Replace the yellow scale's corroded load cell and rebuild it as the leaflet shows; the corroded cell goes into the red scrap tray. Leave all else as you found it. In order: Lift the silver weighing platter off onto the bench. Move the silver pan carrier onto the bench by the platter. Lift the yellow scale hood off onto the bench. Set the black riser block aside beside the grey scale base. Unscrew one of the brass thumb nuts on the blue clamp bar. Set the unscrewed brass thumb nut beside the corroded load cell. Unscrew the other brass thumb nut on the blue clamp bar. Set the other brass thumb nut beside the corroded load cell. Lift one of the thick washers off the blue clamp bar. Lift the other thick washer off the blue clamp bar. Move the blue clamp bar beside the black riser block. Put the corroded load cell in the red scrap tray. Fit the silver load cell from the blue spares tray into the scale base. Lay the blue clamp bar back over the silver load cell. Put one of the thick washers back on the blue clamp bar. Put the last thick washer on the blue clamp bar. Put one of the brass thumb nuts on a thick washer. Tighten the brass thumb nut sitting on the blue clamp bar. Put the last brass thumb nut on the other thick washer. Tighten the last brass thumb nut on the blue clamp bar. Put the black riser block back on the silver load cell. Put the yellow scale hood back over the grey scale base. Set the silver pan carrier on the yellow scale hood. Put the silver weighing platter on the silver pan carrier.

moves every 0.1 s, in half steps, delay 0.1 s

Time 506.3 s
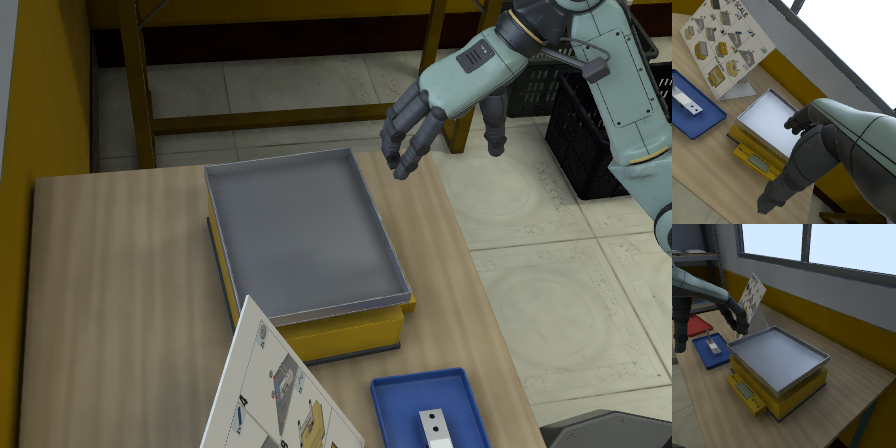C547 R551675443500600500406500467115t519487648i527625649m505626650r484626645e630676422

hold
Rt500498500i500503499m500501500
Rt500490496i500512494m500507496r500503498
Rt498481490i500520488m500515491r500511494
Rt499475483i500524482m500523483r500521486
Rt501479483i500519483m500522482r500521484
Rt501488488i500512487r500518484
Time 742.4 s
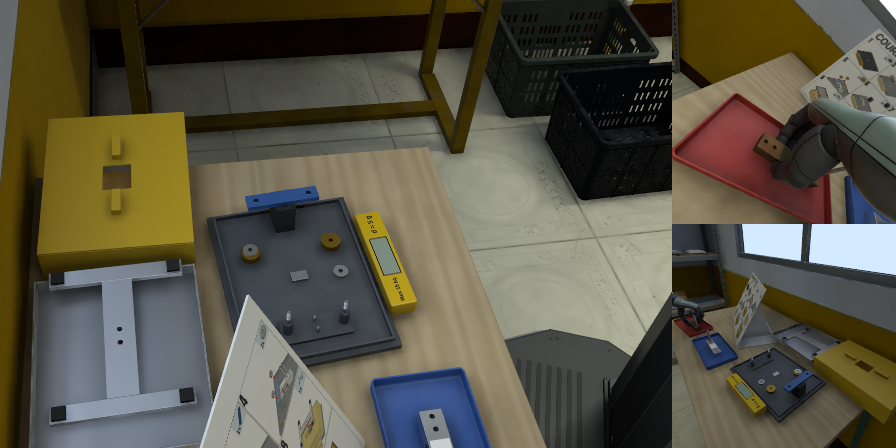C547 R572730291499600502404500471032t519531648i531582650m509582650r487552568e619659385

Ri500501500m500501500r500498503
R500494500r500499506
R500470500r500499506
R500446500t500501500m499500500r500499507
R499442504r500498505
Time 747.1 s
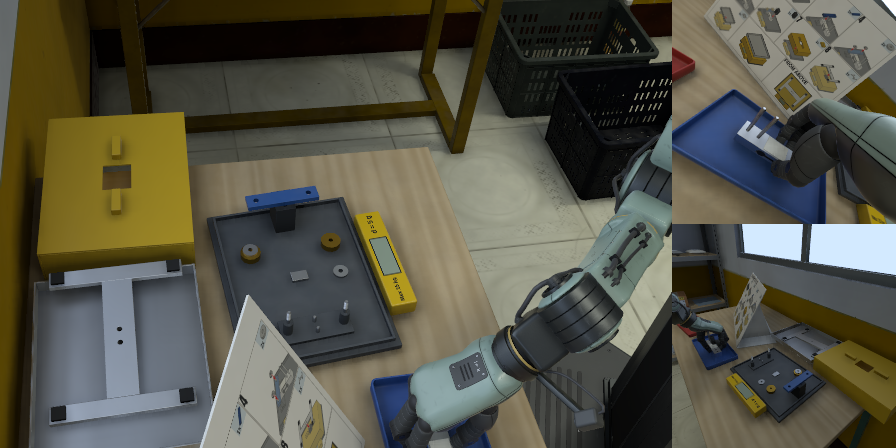C547 R551729370500600501402500480023t520534648i531577650m508577650r487548573e629691448

R500470500
R495456505500496500500r500501497
R487454513500488500500
R475458525500478500500
R465464535500470500500i497481493r500502498
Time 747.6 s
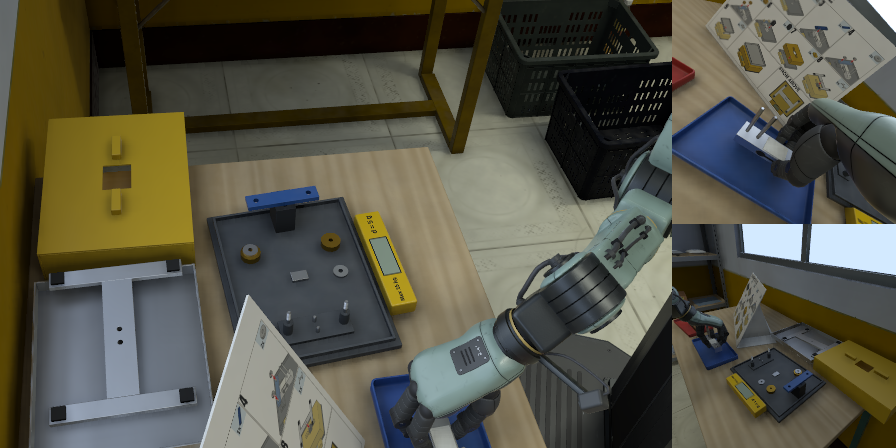C547 R549720372500600501403500474023t520534648i531577650m508577650r487550569e627691448

R461470542500464500500
R459476543500464500500
R459480543500464500500
R459482543500464500500
R459484543500464500500
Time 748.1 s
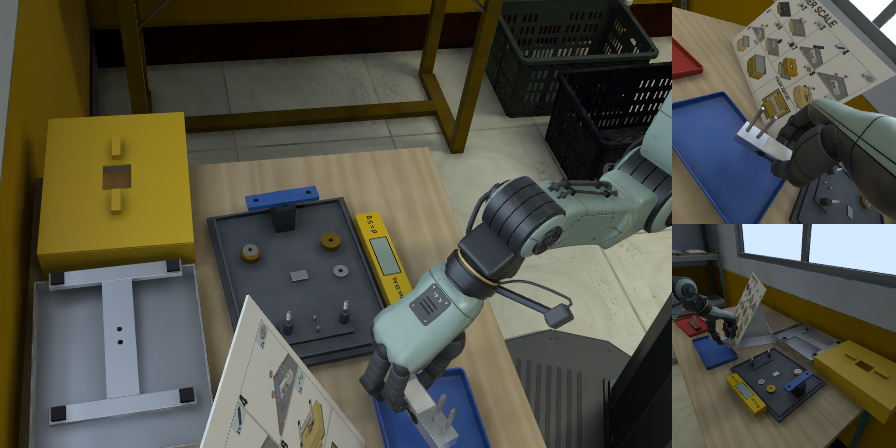C547 R538714384500600501418500443023t520534648i531577650m508577650r487552567e623691450

R461486542500464500500
R461486542500464500500
R459488543500464500500
R459490543500464500500
R459490543500464500500
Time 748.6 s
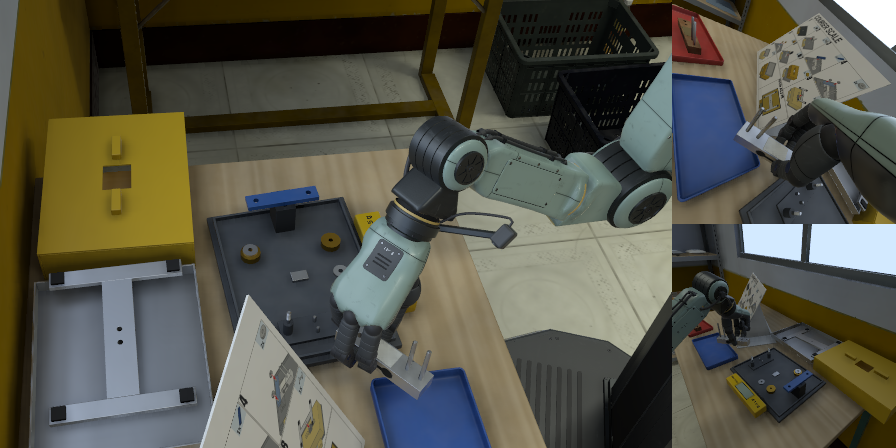C547 R527710396500600500443500418023t520534648i531577650m508577650r487552567e612689450

R459490543502466500500
R459492543502466500500
R461494542500464500500
R461496542500464498500
R459496543501464498500
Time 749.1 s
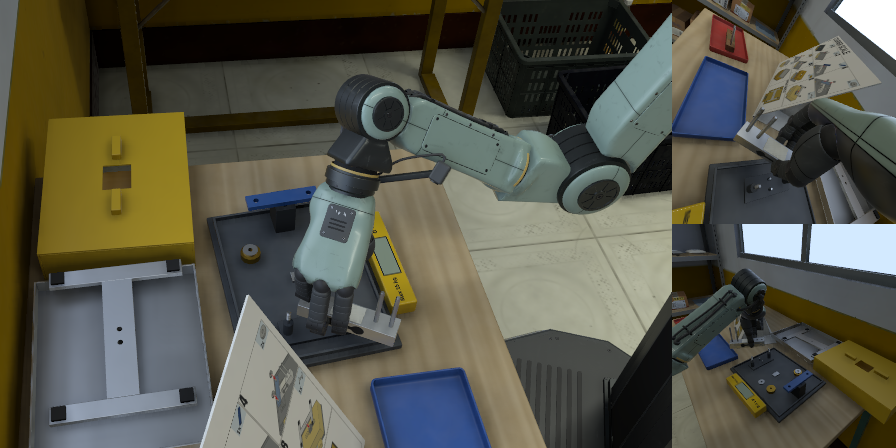C547 R516709408499600500475500403023t520534648i531577650m508577650r487552567e595683452

R459496543502464500500
R461500542500464500500
R461504542500464500500
R460508540500464500500
R462514540502466500500
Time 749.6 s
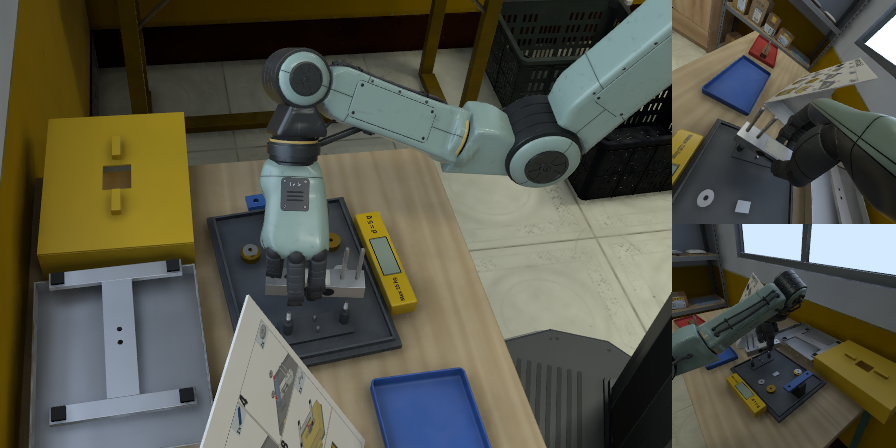C547 R504709420499600500511500401023t520534648i531577650m508577650r487552567e577673455

R469522532502474500500
R482532519500484500500
R494546508
R500558502
R500554500
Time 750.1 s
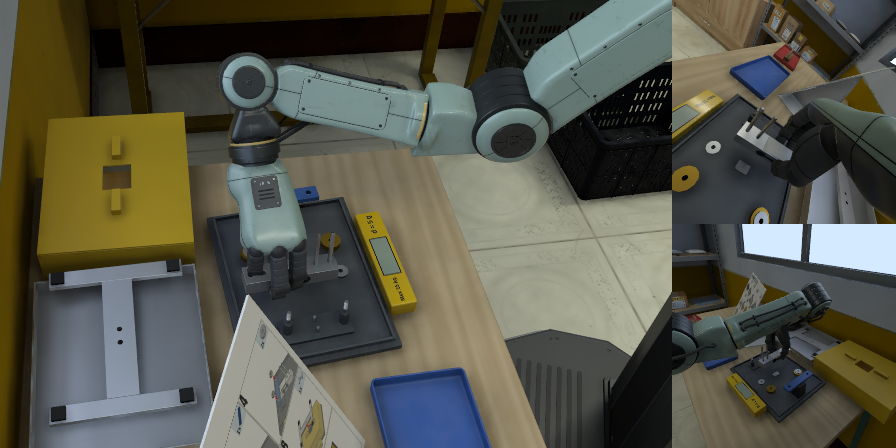C547 R499720426500600500528500404023t520534648i531577650m508577650r487552567e571669457

R500536500
R500518500
hold
hold
R502500501t502528491i498486496m500487495
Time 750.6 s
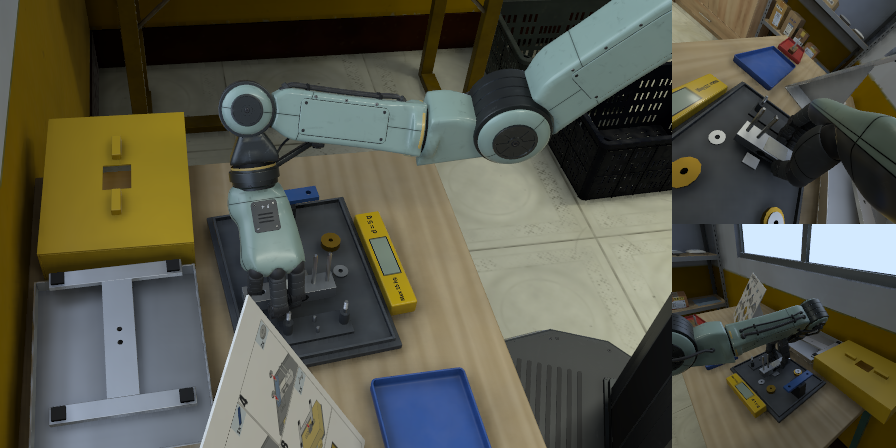C547 R498727426500600500527500404023t520534648i531577650m508577650r487552567e571669457

Rt501510498i499495499m500495499
R500500500500498500500t500499500i500501500m499500500
R500500500m499500500
Ri500501500m500501500
Rt500500499i500501500
